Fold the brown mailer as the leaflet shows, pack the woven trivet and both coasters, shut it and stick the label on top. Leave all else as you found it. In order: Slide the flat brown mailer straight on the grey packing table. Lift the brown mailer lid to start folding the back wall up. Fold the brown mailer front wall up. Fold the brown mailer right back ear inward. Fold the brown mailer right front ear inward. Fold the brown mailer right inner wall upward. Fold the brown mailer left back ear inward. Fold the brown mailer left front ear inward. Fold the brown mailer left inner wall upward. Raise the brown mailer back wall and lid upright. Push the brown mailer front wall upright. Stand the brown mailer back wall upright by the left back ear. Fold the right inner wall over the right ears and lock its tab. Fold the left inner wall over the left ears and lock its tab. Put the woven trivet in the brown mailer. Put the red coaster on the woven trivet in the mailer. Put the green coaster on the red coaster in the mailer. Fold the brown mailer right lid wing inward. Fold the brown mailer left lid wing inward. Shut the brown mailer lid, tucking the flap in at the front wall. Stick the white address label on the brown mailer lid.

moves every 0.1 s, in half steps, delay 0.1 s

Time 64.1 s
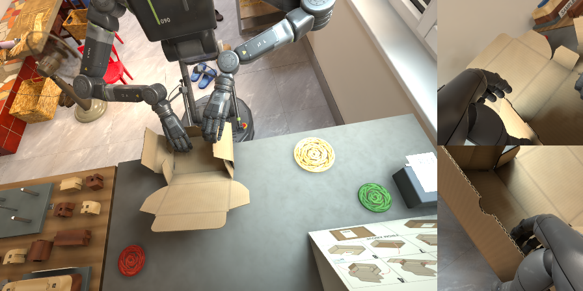C560 R431692364505599490545489411062t515509624i521585625m503588625r488580622l473582609e341648411 L466659355487594468535535587075t517496625i521406625m504406625r487406622l473406607e554608420

L502492543515496494500t499505500i500498500m500498500r500498500l500497499
L499500519512494493500t499511499i500492500m500493500r500492500l499493497
L500506496511492491500t499514498i500488499m500487500r500487499l499490495
L501512474513488486500t500516495i500485495m500484497r500484496l499486492
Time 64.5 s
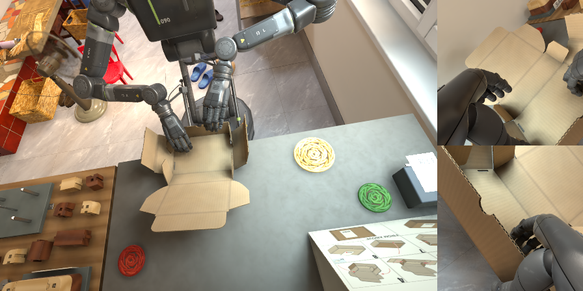C560 R431692364505599490545489411062t515509624i521585625m503588625r488580622l473582609e341648411 L467657363492597477533525591089t515505625i521400626m504402625r487401622l472402606e554603419

L503516461515486482500t500515493i500484492m500483493r500487495l500485489
L505518453519482480500t499512493i500487492m500488493r500490494
L506520450520480479500i500488493r500492495
L507518448521480476500
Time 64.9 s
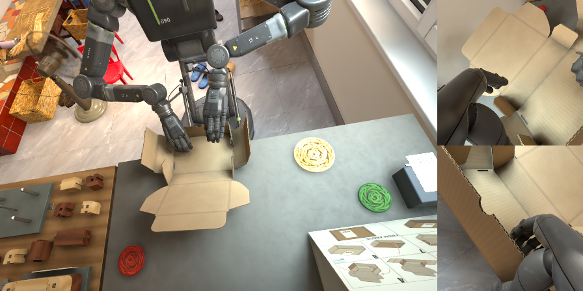C560 R431692364505599490545489411062t515509624i521585625m503588625r488580622l473582609e341648411 L469661356506599488525510596096t515522617i521384620m504383619r487385616l473388597e545600410

L508520449521480476500t500501499i500499498
L508520449521478476500e433486455
L506520450519478477500
L506518450518480476500
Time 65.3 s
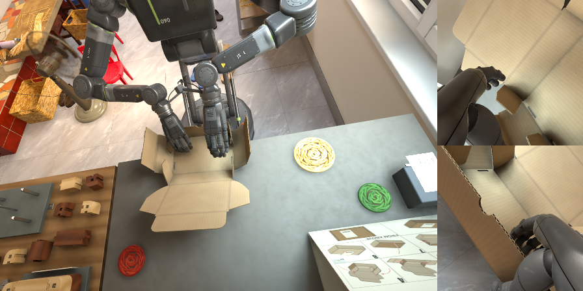C560 R431692364505599490545489411062t515509624i521585625m503588625r488580622l473582609e341648411 L471665346522597505511492599096t515524616i521382616m504382618r487381614l473388597e532598401

L506520455518482478500
L505514465513486483500
L505510476509490488500
L502504487
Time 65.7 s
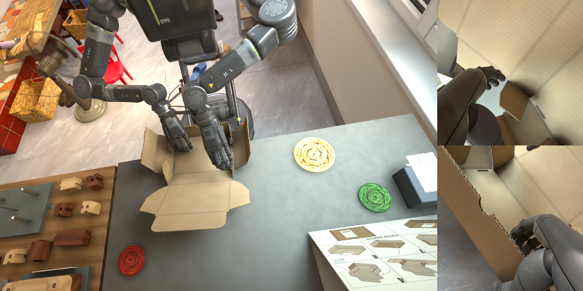C560 R431692364505599490545489411062t515509624i521585625m503588625r488580622l473582609e341648411 L473668339533593518498481598096t515524616i521382616m504382618r487381614l473388596e521599396

hold
hold
L501498502500500500500
hold
hold
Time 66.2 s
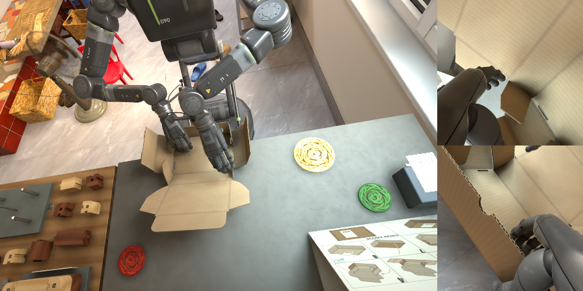C560 R431692364505599490545489411062t515509624i521585625m503588625r488580622l473582609e341648411 L473669338535591521496479598096t515524616i521382616m504382618r487381614l473387596e519600395

hold
hold
L501498502
hold
hold
L501498502
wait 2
L500514504
L501528506
L500536507
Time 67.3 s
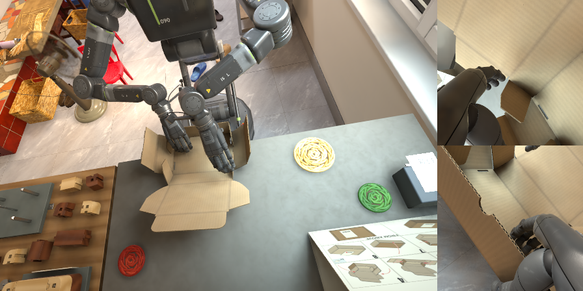C560 R431692364505599490545489411062t515509624i521585625m503588625r488580622l473582609e341648411 L473671338535591521496479598096t515524616i521382616m504382618r487381614l473387596e519601395

L500528507
L499520514e500504500
L501510525
L500502537498500501500
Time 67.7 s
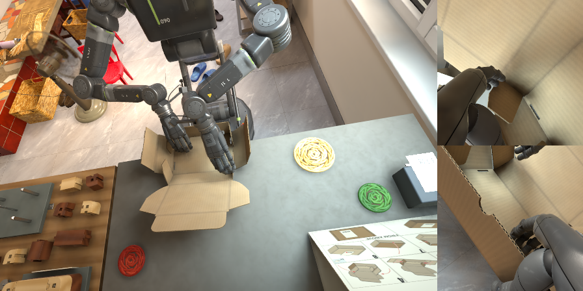C560 R431692364505599490545489411062t515509624i521585625m503588625r488580622l473582609e341648411 L473676340535591521496479598096t515524616i521382616m504382618r487380613l472387596e519602395

L499498547498500501500r501502501
L498502552r502504502
L499508554r502505503
L499512551507500500500r502506503
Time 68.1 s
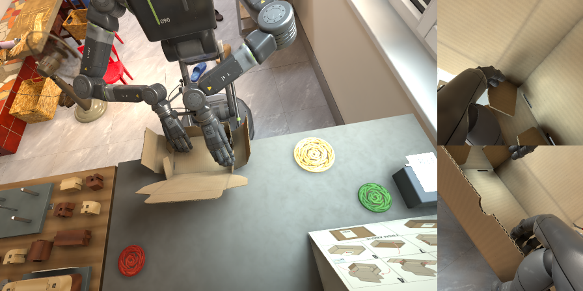C560 R431692364505599490545489411062t515509624i521585625m503588625r488580622l473582609e341648411 L472675348535592519496482598096t515524616i521382616m504382618r486377612l472387596e523602397

L500516548514500501500r503507504
L501522541r504508504e504506502
L499528531507500500500r505508504
L502532520494500501500r506509504
